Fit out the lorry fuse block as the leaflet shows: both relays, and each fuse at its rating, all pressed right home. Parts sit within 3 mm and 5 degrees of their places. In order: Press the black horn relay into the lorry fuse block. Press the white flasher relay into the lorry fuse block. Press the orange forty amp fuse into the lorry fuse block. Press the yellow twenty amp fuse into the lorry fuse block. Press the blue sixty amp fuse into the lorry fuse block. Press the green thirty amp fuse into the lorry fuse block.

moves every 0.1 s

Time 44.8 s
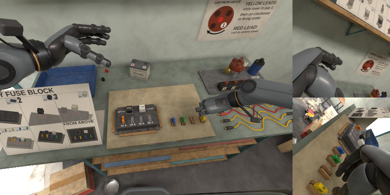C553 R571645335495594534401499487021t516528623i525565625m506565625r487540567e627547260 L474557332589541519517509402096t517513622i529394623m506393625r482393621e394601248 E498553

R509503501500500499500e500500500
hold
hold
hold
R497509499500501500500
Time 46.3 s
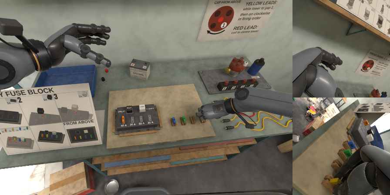C553 R572656335496594534401500488006t516533624i524555625m506556625r487540567e627553263 L474557332589540519517509402096t517513622i529394623m506393625r482393621e395601248 E498553

Rt502517495i499492497m500494497r500500498
R500499500t504529488i499485494m500488493r500500497
R500490500t505536482i498480491m500483491r500500497
R499478500m500484490r500500497
R496468500t505535482i498478490m500483490r500500497
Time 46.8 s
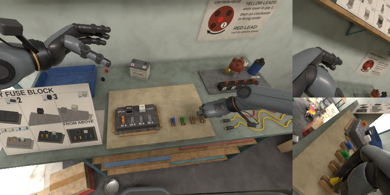C553 R572651335496594534401500488003t516536624i524555625m506556624r487540563e627550261 L474557332589541519517509402096t517513622i529394623m506393625r482393621e394601248 E498553

R488464499r500500497
R472473498499499501500r500500497
R458486497
R450496497500499501500t506535483r500501497
R448499497e494512520
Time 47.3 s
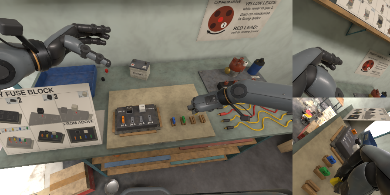C553 R555640334495594533401499487003t516536623i524555625m506555624r487540559e626548263 L474557332589540519517509402096t517513622i529394623m506393625r482393621e395601248 E498553

R447500496500499501500e492513523
R447500496500499501500r500501499e491518523
R447501496500499501500e490524522
R447500496
R448501496500500501500
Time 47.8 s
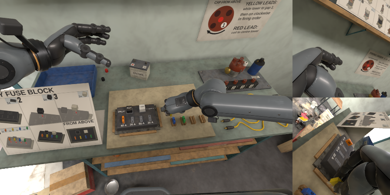C553 R526640331494594532401498485003t516536624i524555625m506555624r487542557e620559276 L474557332589541520517509402096t517513622i529394623m506393625r482393621e395601248 E498553

R448501496
R448501496500499501500
R448502496
R449504497501499501500
R453506497
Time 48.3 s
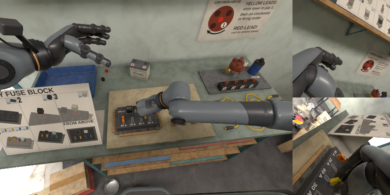C553 R498641329492594532401497484003t516536624i524555625m506555624r487542557e606577288 L474557332589541519517509402096t517513622i529394623m506393625r482393621e395601248 E498553

R463507497500500501500
R476506497500500501500
R488503498
hold
R501500500
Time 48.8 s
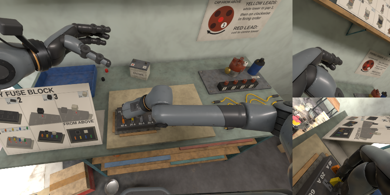C553 R486644328492594532401497484003t516536624i524555625m506555624r487542557e597584292 L474557332589541519517509402096t517513622i529394623m506393625r482393621e395601248 E498553

hold
R500500500500500501500
R499501501499502501500
R499502501497504501500
R499503501
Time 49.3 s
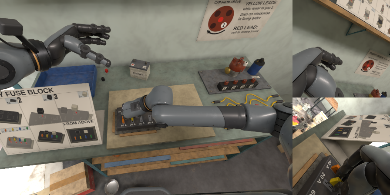C553 R486644329491595530401495487003t516536624i524555625m506555624r487542557e597585291 L474557332589540519517509402096t517513622i529394623m506393625r482393621e395601248 E498553

R499503500
R500503500
R500504500
R500505499
R500505499
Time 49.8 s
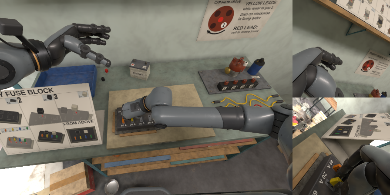C553 R485646329491595530401494487002t516536624i524555625m506555624r487542557e596586291 L474557332589540519517509402096t517513622i529394623m506393625r482393621e395601248 E498553

hold
hold
Rt507535483m500483491r500501499
hold
R501504500
R501509500
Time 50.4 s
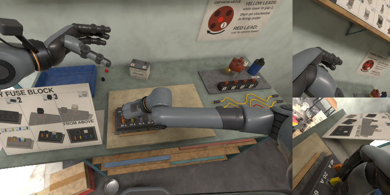C553 R485647329491595530401494487002t516536624i524555625m506555624r486543556e596587291 L474557332589540519517509402096t517513622i529394623m506393625r482393621e394601249 E498553

R500515500
R501517500
R501519500t506535482i498479490
R501516500
R501514500
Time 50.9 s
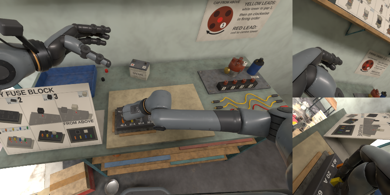C553 R484649329490594532401494487002t515536623i524554625m506555624r486543556e595589291 L474557332589541520517510402096t517513622i529394623m506393625r482393621e394602249 E498553

R501509501
R501503501 L498501503
R501500501
R501498500
R501498500
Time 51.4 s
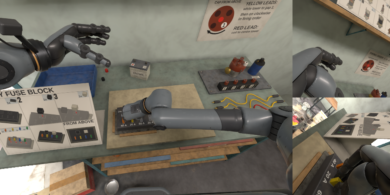C553 R485649328491595530401495488003t516536623i524555625m506555624r486543556e596588290 L474557332589540519517509402096t517513622i529394623m506393625r482393621e395601248 E498553

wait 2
R500500500t502519493i499489496m500491496
Rt499500500i500499500m500499500 L501500500
R501501500t500499500i500501500m500501500
Rt500499500i500501500m500502500
Rt500499499i500502499m500502499
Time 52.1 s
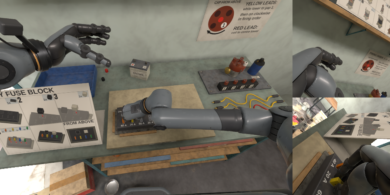C553 R485649329491595530401494488007t516533624i524557626m506558625r486543556e596588291 L474557332589540519517509402096t517513622i529394623m506393625r482393621e395601249 E498553

Rt500498499i500502499m500502499
R500500500t501492499i501511499m500508499r500499504
R500497500t501494500i501511499m500507500r500497506
R499488500t501497501i501506500r500497507
R503480500t500501501i500500501r500499506
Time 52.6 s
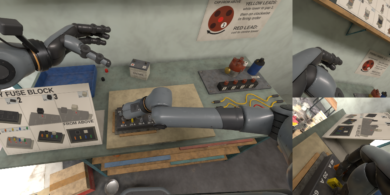C553 R485647329491595530401494488023t517527623i525567624m506565624r487540562e596587291 L474557332589540519517509402096t517513622i529394623m506393625r482393621e394601248 E498553

R515476500500500499500i500498500r500500504
R527478500501500499500t500501500r500500503
R538488501502500499500
R546498501502500499500r500500501
R548502501502500499500
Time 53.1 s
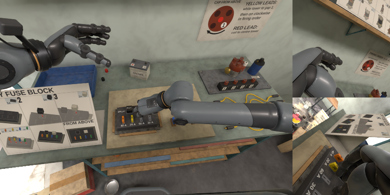C553 R504638329493594533401497488020t517529624i525565624m506565624r487540567e609576285 L474557332589540519517509402096t517513622i529394623m506393625r482393621e394601248 E498553

R548504501
R547506502501499498500
R547509502502500498500
R543512501502500499500
R539513500501500499500
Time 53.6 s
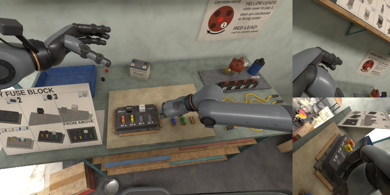C553 R529643330494593536401499487020t517529624i525565624m506565624r487540567e621562273 L474557332589540519517509402096t517513622i529394623m506393625r482393621e395601248 E498553

R530510501501500498500
R519507501
R508504501
hold
R500500500
hold
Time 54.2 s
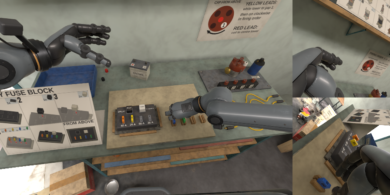C553 R536646330495593537401500487020t517529624i525565624m506565624r487540567e624558270 L474557332589540519517509402096t517513622i529394623m506393625r482393621e395601248 E498553

R500502499
R499511499
R498520499500501500500
R498523499
R499520500t500504500i500497500m500497500
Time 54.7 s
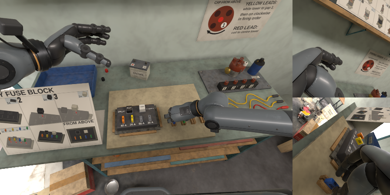C553 R536653330496593537401500488020t517529624i525565624m506565624r487540567e622563271 L474557332589541519517509402096t517513622i529394623m506393625r482393621e395601248 E498553

R500512500t500505500i500496500m500496500
R500504499t500505500i500496500m500496500
R500501499t500505500i500496500m500496500
Rt500504500i500496500m500496500
Rt500504500i500496500m500496500
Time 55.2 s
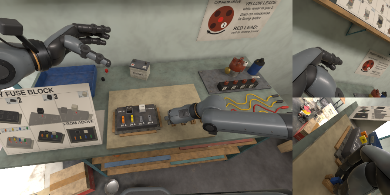C553 R536656330496593537401500488009t517535624i525560624m506560624r487540567e622565271 L474557332589541519517509402096t517513622i529394623m506393625r482393621e395601249 E498553

Rt500500499i500495500m500495500
Rt501509497i500496499m500497499
Rt503523491i499491496m500492495r500500497
R500497500t505534484i499485493m500487492
R500487500t505534483i499484492m500485491r500500497
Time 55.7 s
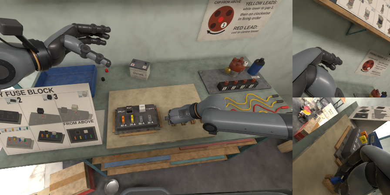C553 R536656330496593537401500488004t517537623i524558624m506557624r487540565e622565271 L474557332589540519517509402096t517513622i529394623m506393625r482393621e395601248 E498553

R499476500i499483493r500500497
R495466500500500501500r500500497
R486465500r500500497e501482503
R470476500499500501500t505532484i499482492r500500497e494502512
R456489500e487524519
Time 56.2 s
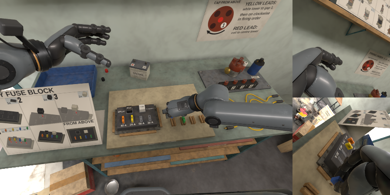C553 R531642330495593537401499488003t516538623i524558625m506557624r487540560e622559272 L474557332589540519517509402096t517513622i529394623m506393625r482393621e394602248 E498553

R449498500499500501500r500501498e480534524
R448502501
R450505500500500501500
R455506499499500501500r500501499
R465506499
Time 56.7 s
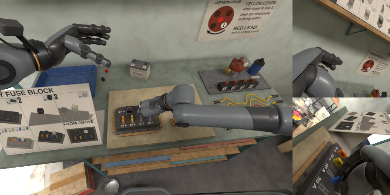C553 R504642330494593535401498488003t516538623i524558624m506557624r487541558e609578285 L474557332589541519517509402096t517513622i529394623m506393625r482393621e395601248 E498553

R478505500
R490503500r500501499
hold
hold
hold
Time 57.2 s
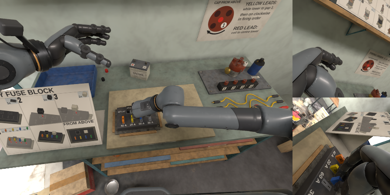C553 R496644330493594535401497488003t516538623i524558624m506557624r486543556e604582287 L474557332589541519517509402096t517513622i529394623m506393625r482393621e394602248 E498553

R501502499501498502500
R502503499502496504500
R503504499
R502504500
R500504500
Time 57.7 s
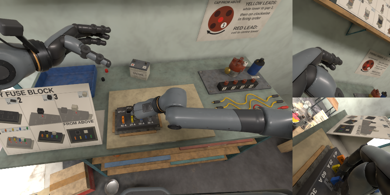C553 R496645330489593536401494484003t516538623i524558624m506557624r486543556e605582286 L474557332589541519517509402096t517513622i529394623m506393625r482393621e394602248 E498553

R499504500
R500505500
R500505500
hold
L500500500
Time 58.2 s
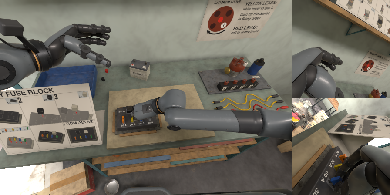C553 R496647330489593536401494484003t516538623i524557624m506557624r486543556e605583286 L474557332589540519517509402096t517513622i529394623m506393625r482393621e394602249 E498553

R500502500
hold
R500503500
R500508500
R500514500
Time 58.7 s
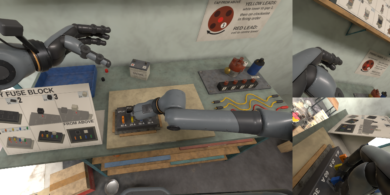C553 R496648330489592536401494484003t516538623i524557624m506557624r486543556e605583286 L474557332589540519517509402096t517513622i529394623m506393625r482393621e394602248 E498553

R500517500
R501518499
R500515500
R500513500498499499500
R501508500
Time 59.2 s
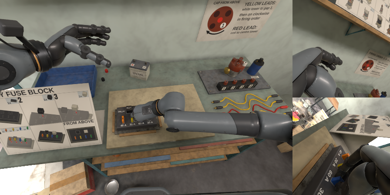C553 R495650330488592537402493484002t515538623i524557624m506557624r486543556e604584286 L474557332589541520517509402096t517513622i529394623m506393625r482393621e394602249 E498553

R501502500 L498501503
R500499500
R500498500
R500497500500500500500 L501499499
hold
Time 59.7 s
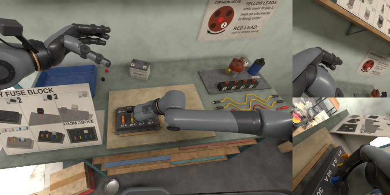C553 R496649329489593535401494484003t516538623i524558624m506557624r486543556e605583286 L474557332589540519517509402096t517513622i529394623m506393625r482393621e394602248 E498553

R500498499
hold
Rt504525489i499487495m500488495
R500499499t501509497i500496498m500496498
R500500499t500499500i500501500m500500499
Rt500499500i500501500m500501500
Rt500499500i500501500m500502500
Rt500498500i500502500m500502500
Rt500494500i501505500m500505500r500499502
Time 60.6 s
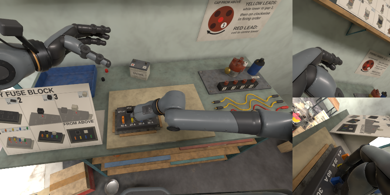C553 R496649329488593536402494484009t516535623i525560625m506560624r486543556e605583286 L474557332589540519517509402096t517513622i529394623m506393625r482393621e395602248 E498553

Rt501493500r500499505
R500497500r500498506
R500488501r500498506
R505480502500501499500r500499505
R517476501
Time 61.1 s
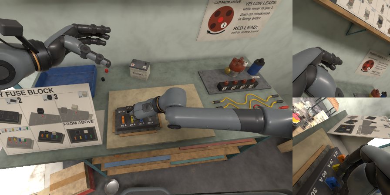C553 R497644330489593536401495484020t517528623i525565625m506565624r487540564e606580286 L474557332589540519517509402096t517513622i529394623m506393625r482393621e395602248 E498553

R530479501r500500502
R541488502500501499500r500500501
R547499501500501498500
R549503501499501498500
R549504502499501498500
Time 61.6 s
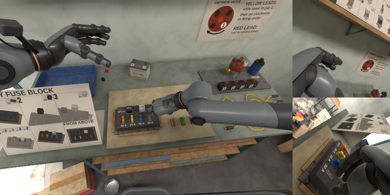C553 R519639330492593536401497486020t517528623i525565625m506565624r487540566e619564277 L474557332589540519517509402096t517513622i529394623m506393625r482393621e394602248 E498553

R548506502500501498500
R547509502
R545512502500501498500
R540512502
R529510501
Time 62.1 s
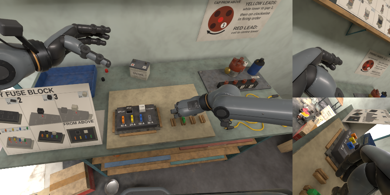C553 R542643331495593536401499487020t517528623i525565625m506565624r487540566e625552268 L474557332589540519517509402096t517513622i529394623m506393625r482393621e395602248 E498553

R518507501500500499500
R508503501
R502501500
hold
hold
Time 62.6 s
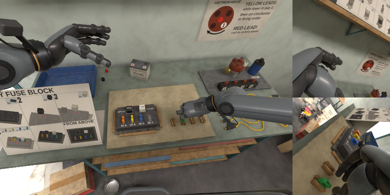C553 R549646332495593536401500487020t517528623i525565625m506565624r487540566e625551266 L474557332589540519517509402096t517513622i529394623m506393625r482393621e395602248 E498553

R498509499499501500500
R497519499
R497523500
R499522500t500502500i500497500m500498500
R500514499t500504500i500495500m500496500
